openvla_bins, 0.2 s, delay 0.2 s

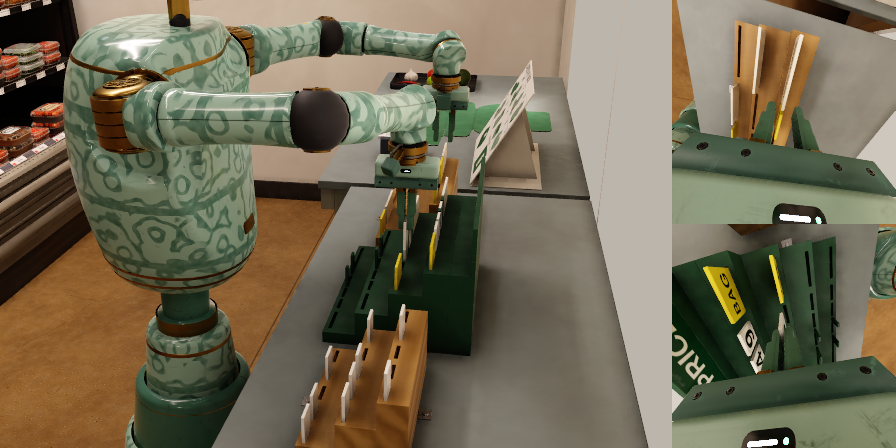R 128 -4 1464, 1 92 40, -98 -7 19, 4. L 262 -214 1957, 1 92 40, 98 7 -19, 24. Base. Camera 778, -1 -92 -39

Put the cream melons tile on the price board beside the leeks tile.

128 134 130 128 128 128 0 130 132 135 128 128 128 55 128 128 128
